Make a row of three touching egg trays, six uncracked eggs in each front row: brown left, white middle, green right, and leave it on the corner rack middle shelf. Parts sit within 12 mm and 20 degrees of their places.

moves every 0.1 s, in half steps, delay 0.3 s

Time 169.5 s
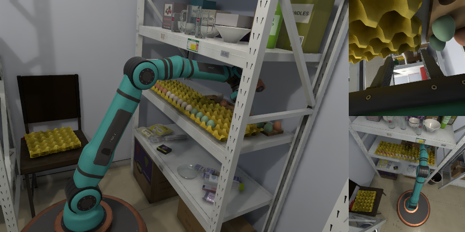C523 R611607528533571438588501547053

R524496506
hold
hold
hold
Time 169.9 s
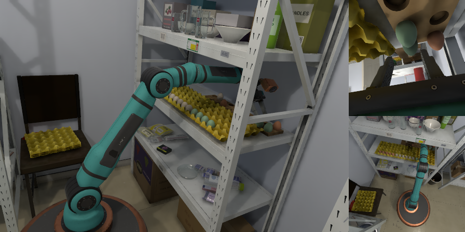C523 R627607533533571438588500547053

R500518498
R500538498500500500497
R500550498
R500546498
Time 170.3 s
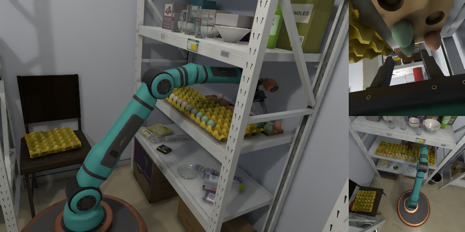C523 R628607533533571438588500547053

R498530498502500500497
R498516498
R498504496500500500497
hold
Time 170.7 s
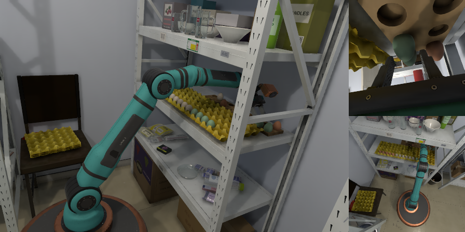C523 R628615533533570437588500547050

R498496498500500500497
R498496498
R498496498502500500497
R500498498
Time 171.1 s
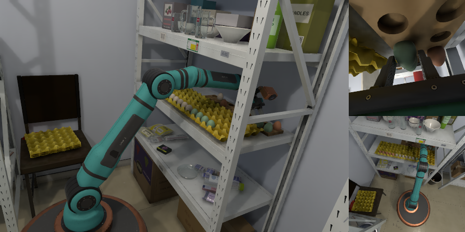C523 R628617533533571438588500547044

hold
hold
hold
R498476498
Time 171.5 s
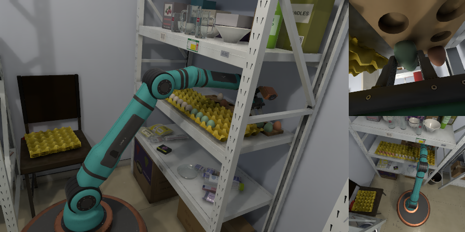C523 R628617533533571438588500547040

R496452496
R479426488
R458420476
R427440461500500498500
R406468449
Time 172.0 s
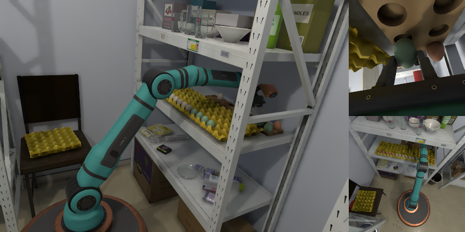C523 R628612533533571438588500547040

R393490442
R389496439
R389498441
R389498441
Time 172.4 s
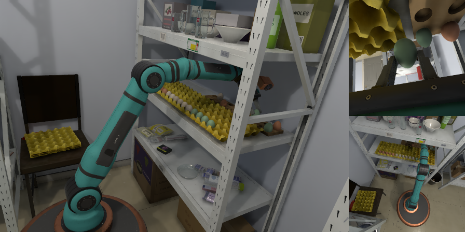C523 R615603526534571438588499547040

R391496442
R391496440
R391496440
R391498442
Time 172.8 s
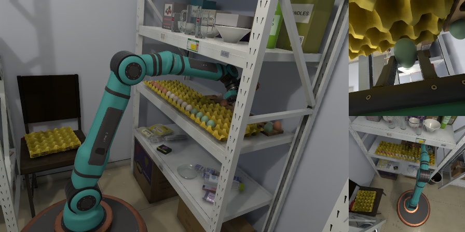C523 R595603516534571438588499548040

R397508444
R406520449
R435540464
R464554481
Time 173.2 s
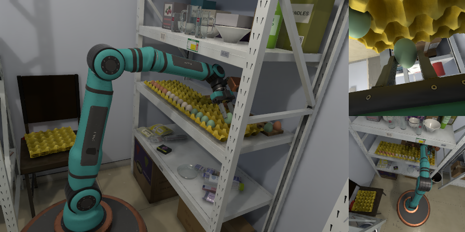C523 R578603506534571438588499548040

R489556493
R496544498
R498524498
hold
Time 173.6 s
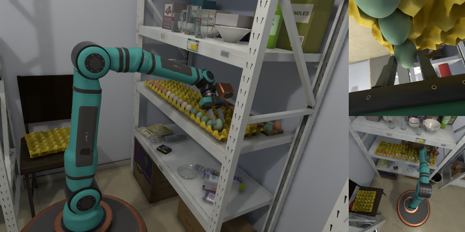C523 R565611499534571438588499547040

hold
hold
R498500500500500500513
hold
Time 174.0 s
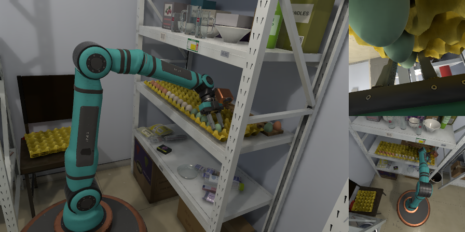C523 R565616499534571438588499547040

hold
hold
R498492496
R498472496
R504450498
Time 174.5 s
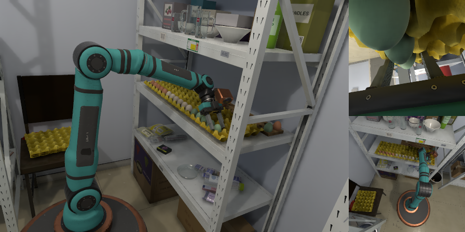C523 R564616499534571438588500547053

R533442509
R569452519
R602472528
R615488533
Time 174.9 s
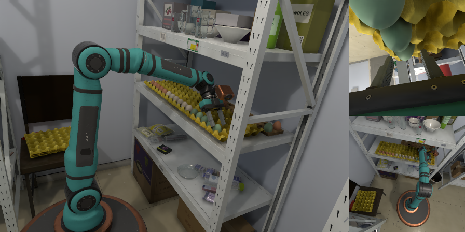C523 R565612499534571438588500547053

R621496536
R623498534
R624498532
R621500534
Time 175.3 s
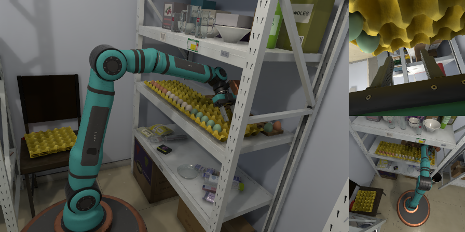C523 R583606505533571438588500547053

R621500536
R621500534
R623498534
R618498531
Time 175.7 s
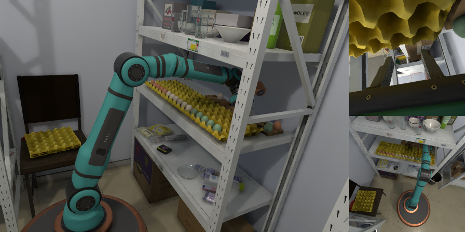C523 R606606512533571438588500547053

R596498527
R569498519
R537496510
hold
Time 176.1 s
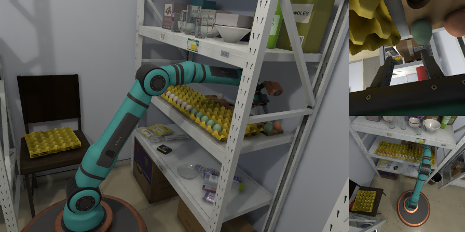C523 R626607517533571438588500547053

hold
hold
hold
R498518498
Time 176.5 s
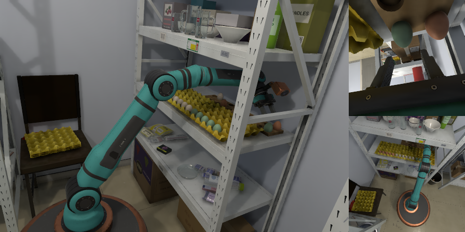C523 R635607520533571438588500547053

R500538498500500500497
R500550498
R500548498500500500497
R498532498
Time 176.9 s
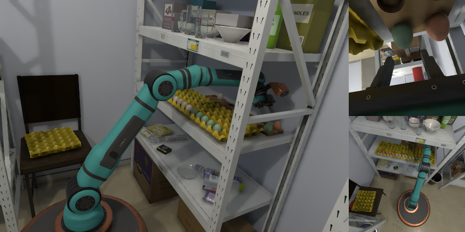C523 R635609520534571438588500547053

R498516498500500500497
hold
R500498498502500500497
hold
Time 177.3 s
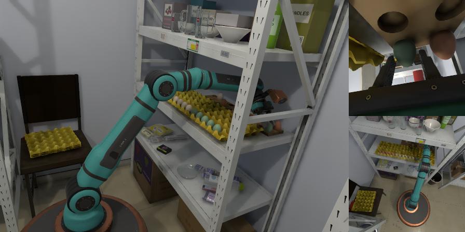C523 R635617520534570437588500547044

R500498498500500500497
hold
hold
R498476498
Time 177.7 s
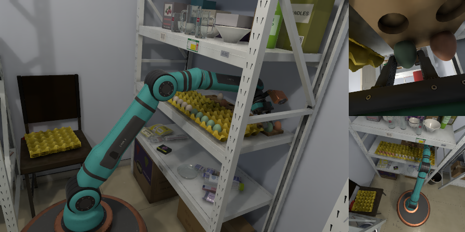C523 R636617520533571438588500547041

R496452496
R479426488
R456420478
R427438463
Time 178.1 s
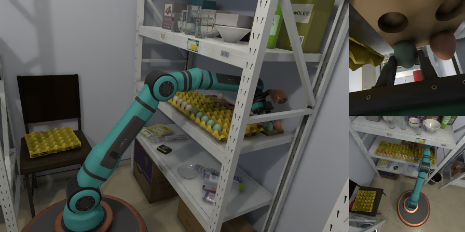C523 R636616520533570437588500547040

R404466451
R391490443
R389496443
R389498445
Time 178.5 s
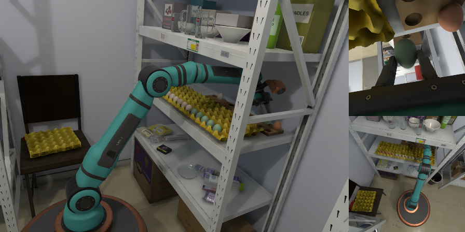C523 R629604517534570437588500547040

R389498445
R387498445
R387496443
R389496443
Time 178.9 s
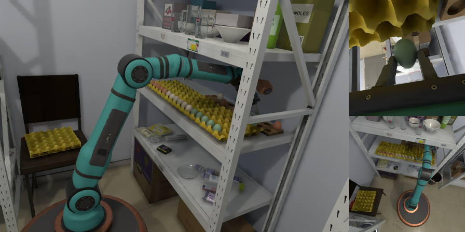C523 R609603507534570437588500547040

R389498443
R393508446
R404520453
R435538468
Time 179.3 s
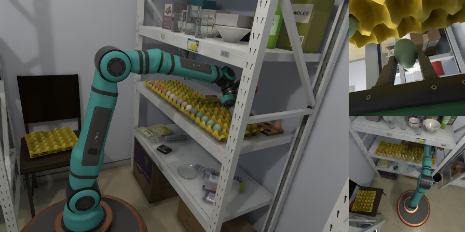C523 R589603497534570437588500547040

R465554483
R489556493
R496546498
R496524498
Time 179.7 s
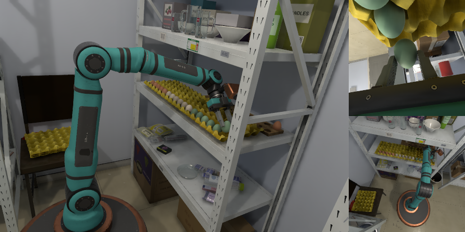C523 R571608488534570438588499547040

R498508498
hold
hold
hold
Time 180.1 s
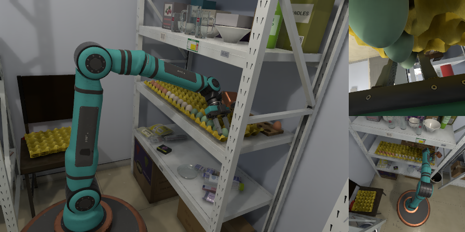C523 R570616488534570437588500547040

R498498498502500500513
hold
hold
R498498498
R498484498
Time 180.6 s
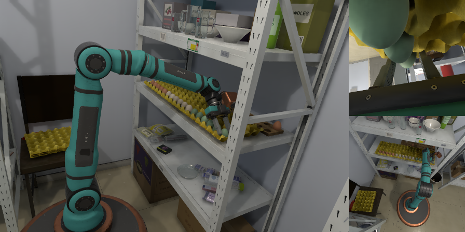C523 R570616488533571438588500547053

R498460498
R517444508500496500500
R552446523500492500500
R587464540500488500500
R608482552500486500500
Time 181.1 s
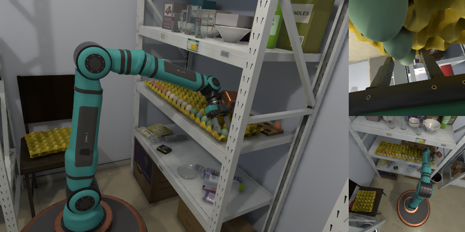C523 R570614488533571438588500547053

R615492555500484500500
R619496557500482498500
R621498558500482498500
R621498558500482498500
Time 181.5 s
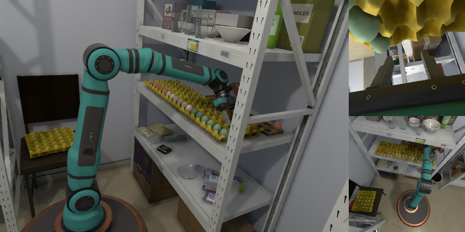C523 R583606495537571440585500553053

R619498557500482498500
R619498557500482498500
R619498557500482498500
R621500560500482498500
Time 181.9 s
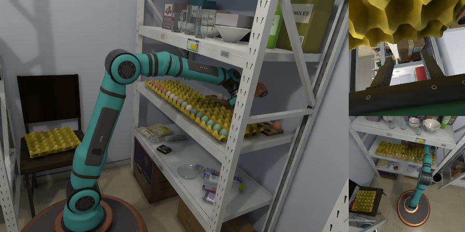C523 R606606506543571444579500561053

R619500557500482498500
R617498557500482498500
R604498550500484498500
R583498540500486498500
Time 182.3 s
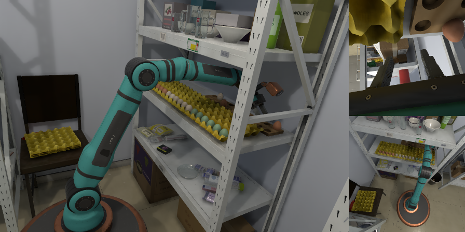C523 R625606516548571449573501569053

R554496525
R525494510
hold
hold
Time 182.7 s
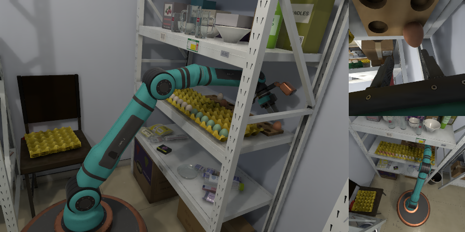C523 R647607527554571454564501577053

hold
hold
R500518498
R500538498500498500497
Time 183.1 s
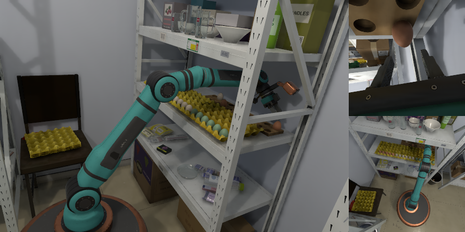C523 R651607529555571455563500578053

R502552498
R500548498
R500532498
R498516498
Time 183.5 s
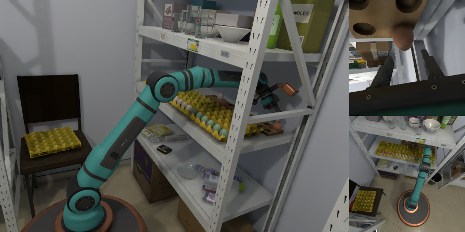C523 R651610529555571455563500578053

hold
R498498498502500500497
hold
R498496498500500500497
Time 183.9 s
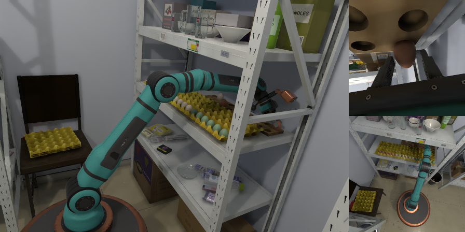C523 R651617529555571456562500578050

hold
R498496498500500500497
hold
R498498498500500500497
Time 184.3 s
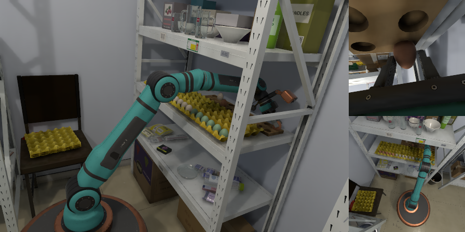C523 R651617529555571456562500578044

R498498498
hold
hold
R498472498498500496500
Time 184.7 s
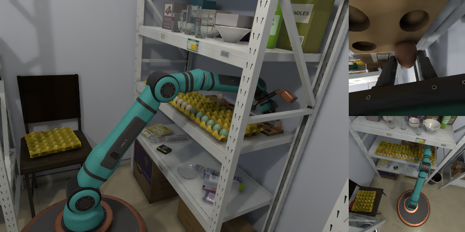C523 R651617529555571456562500578040

R496444500495500493500
R490406503491498489500
R479394514491492487500
R452420538493478489500
R424460565496466496500
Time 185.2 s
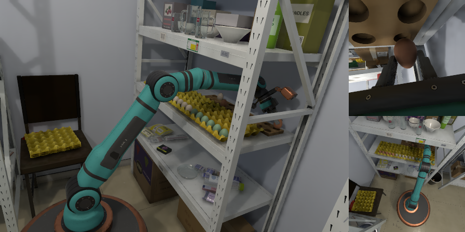C523 R651611529557568454562500578040

R402488581500458500500
R398498585502456502500
R398498585502454502500
R397498587502454502500
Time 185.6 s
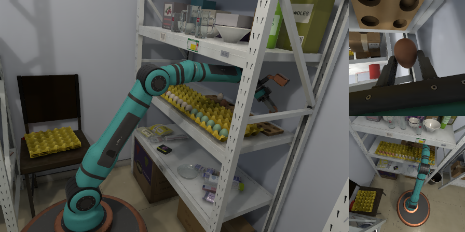C523 R641599537567563461550501586040

R395500587502454502500
R395500587502454502500
R396500585502454502500
R395498587502454502500
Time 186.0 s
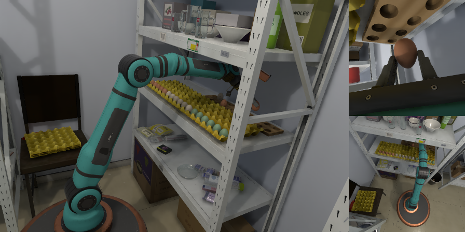C523 R623599553574564481524501597040

R393498586502454502500
R391498586502454502500
R391498586500452504500
R391498586500452504500
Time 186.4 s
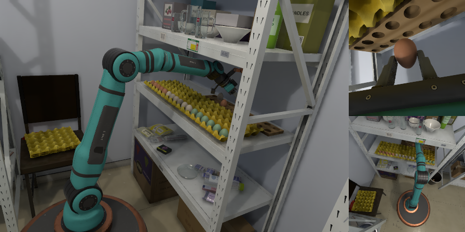C523 R604600569576565503495501600040

R393498586502454504500
R391498586502454502500
R391498586502454502500
R389498588502454502500
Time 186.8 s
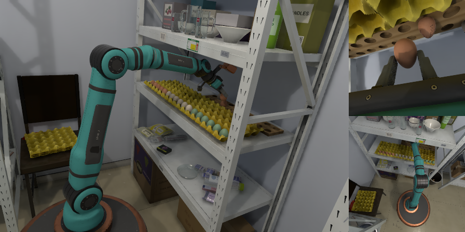C523 R584600585571566524467502594040

R391498588502454504500
R391498588500454502500
R391498588500452502500
R393498590500452502500
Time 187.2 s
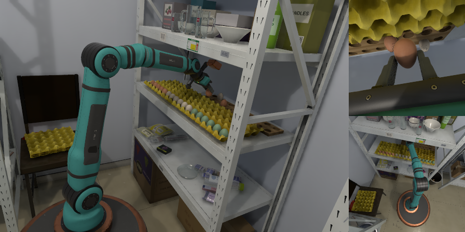C523 R567600599563566541444501583040

R393496590500454502500
R393496590500454502500
R393498588500454502500
R393498588500452502500
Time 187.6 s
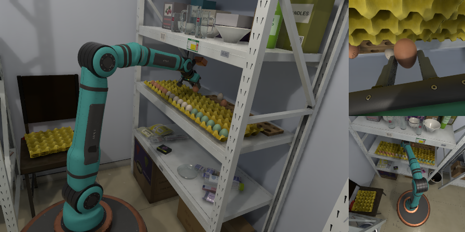C523 R547600615548567556423501564040

R391498588500452502500
R391496586500454502500
R391496586500454502500
R391498586500454502500
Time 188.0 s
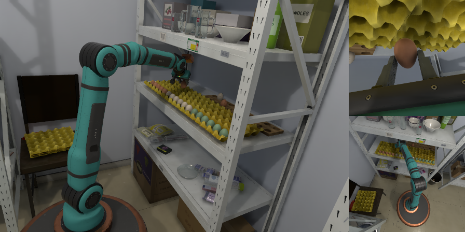C523 R526601634527568568407502536040

R391496586500452502500
R389498586498452502500
R392496584498452502500
R392498584500454502500
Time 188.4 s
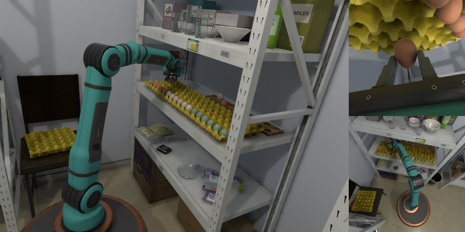C523 R506601650507569572400502508040

R392498582500454502500
R392500582500454502500
R401510575500458502500
R414524564500464502500
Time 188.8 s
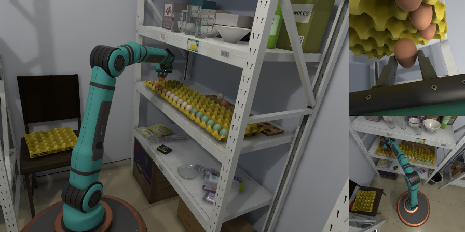C523 R486601665486570570402501479040

R446548539500476502500
R474564518
R494564501
R500550498
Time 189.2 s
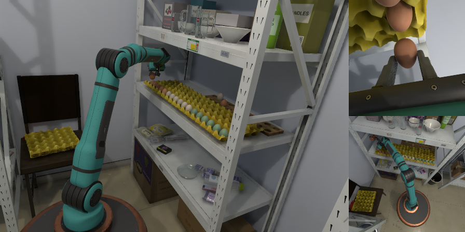C523 R469604678469571563410501456040

R500528498
R500510498
hold
hold
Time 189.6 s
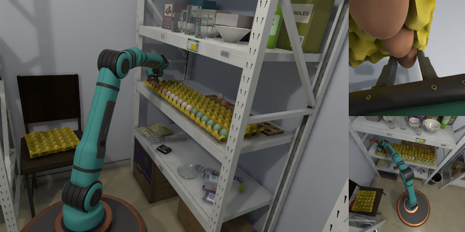C523 R468615679467571563412500453040

hold
R500498496498500500513
hold
hold
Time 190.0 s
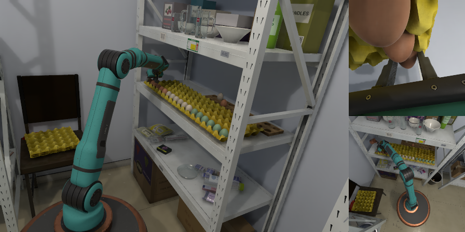C523 R467616680467570563412500453040

hold
R498482498
R498460498
R500438484500506500540
R500428460500516500540
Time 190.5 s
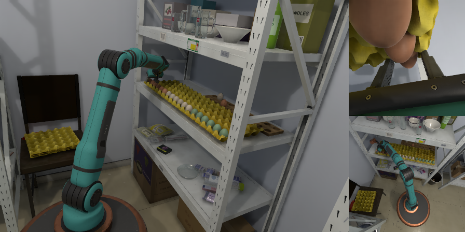C523 R468616679467571562412500453053

R500438432500526500540
R500460412500536498532
R503480400498542498500
R504488396498544498500
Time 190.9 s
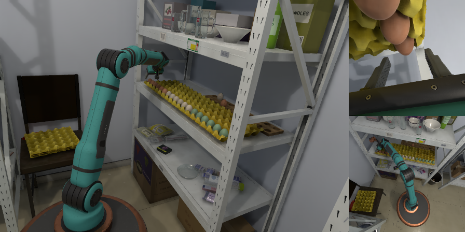C523 R468609678468571563411500455068

R504486394498544500500
R504486392498544500500
R504484392498544500500
R504484392498544498500
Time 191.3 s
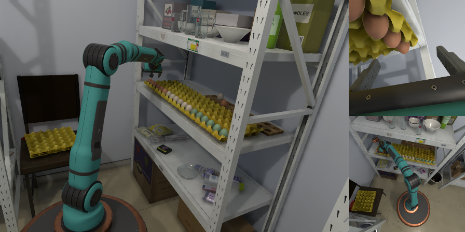C523 R469603660486571568402500479110

R506482394498544498500
R506482392498544500500
R508480392498546500500
R506478392498546500500
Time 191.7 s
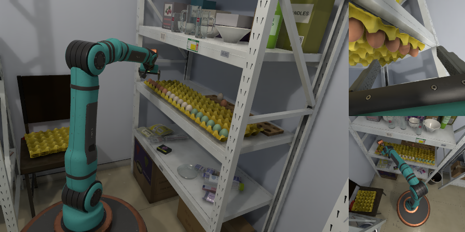C523 R470600641505572569400499507110

R506476392498544500500
R508476392498544500500
R510474390496544500500
R508474390496546502500
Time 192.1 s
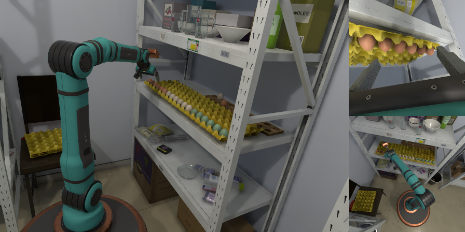C523 R471597622524572565406500535110

R508472390498546502500
R508470390498546500500
R510470392498544500500
R508468392498544502500
